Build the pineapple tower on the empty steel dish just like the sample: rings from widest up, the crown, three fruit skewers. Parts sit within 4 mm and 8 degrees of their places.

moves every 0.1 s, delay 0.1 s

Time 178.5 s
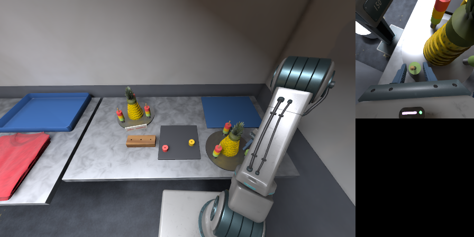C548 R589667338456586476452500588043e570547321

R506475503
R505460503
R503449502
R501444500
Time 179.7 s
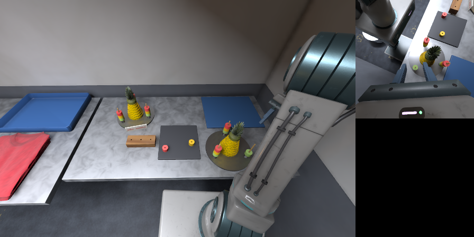C548 R587613340456587477453500588043e555527296

R451490512
R447503513
R446511513
R446515513
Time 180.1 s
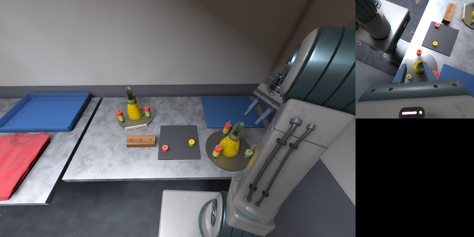C548 R569607344456587476452500588043e548524290

R446515513
R446516513
R447516513
R449518513
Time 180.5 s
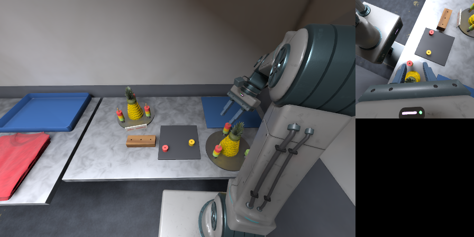C548 R547613349456587476452500588043e543523289

R453522511
R457527510
R463532509
R470537508
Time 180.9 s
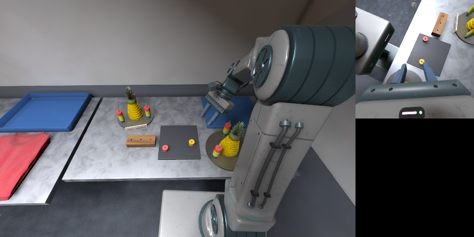C548 R527622354456586476452500588043e540525294

R479540506
R486542504
R492543502
R496543501
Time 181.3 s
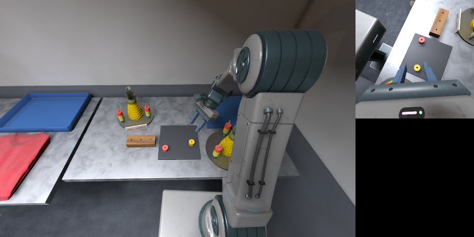C548 R517638356456586476452500588043e537529304

R499543500
R500542500
R500536500
R500527500
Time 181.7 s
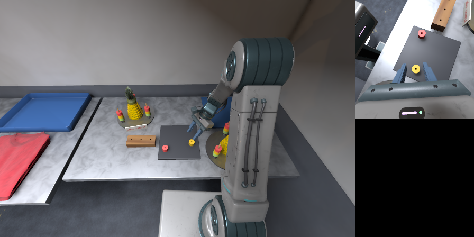C548 R516656356456586476452500588043e537536316

R501517500
R501509500
R500504500
hold
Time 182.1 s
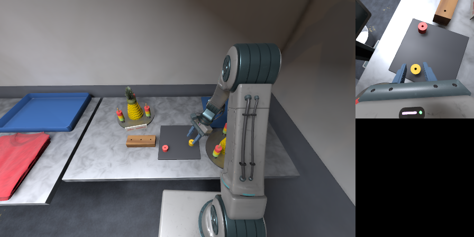C548 R516664356456586476452500588043e538540321

hold
hold
R501507501
R502515502
R502521502
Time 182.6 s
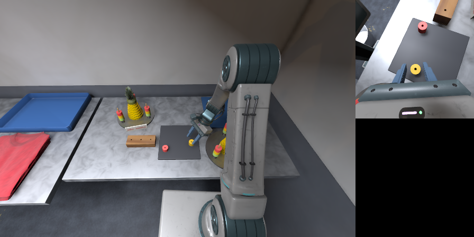C548 R516665357456586476452500588043e538540322

R501520501
R500514500
R499507500
R500502500
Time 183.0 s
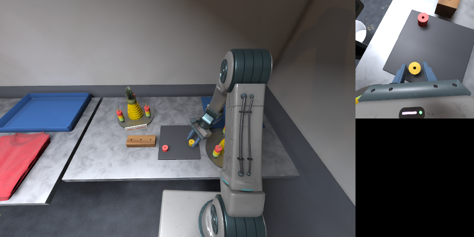C548 R516673357456586476452500588043e539545327

hold
R500500500500500499481
hold
R500500500500500500500
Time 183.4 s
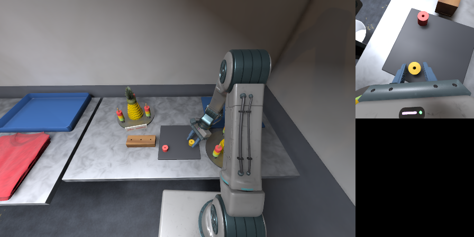C548 R516673357456587476452500588031e539545328

hold
hold
R499500499500500500492
hold
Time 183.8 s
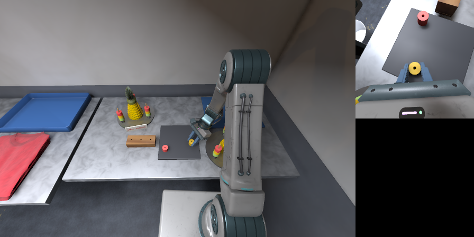C548 R516673357456587476453500588029e539545328

R500500500
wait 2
R500491500
R500480500
R500464499
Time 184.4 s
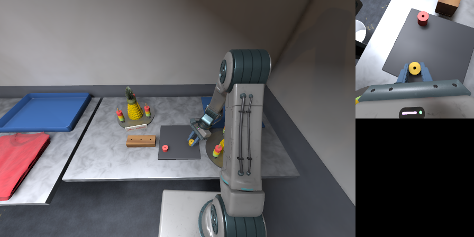C548 R516672357456586476453500588029e539545327

R500452499
R502444499
R505442499
R510443497
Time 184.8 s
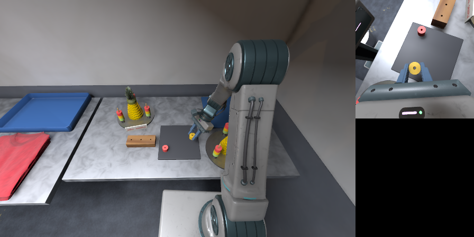C548 R517655357456587477453500588029e537535315

R516444496
R524448494
R532454491
R540461489
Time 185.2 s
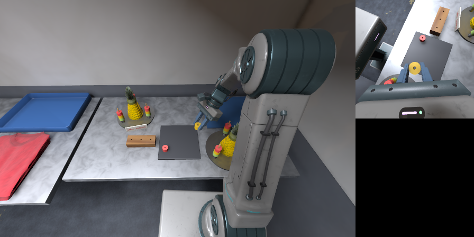C548 R523632355456587477453500588029e539527300

R546466488
R549471487
R550474486
R552477486
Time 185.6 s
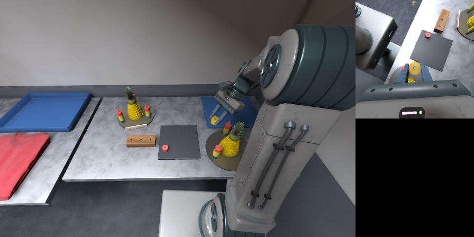C548 R540617351456587477453500588029e543524291

R554481486
R555485486
R555490485
R553498485
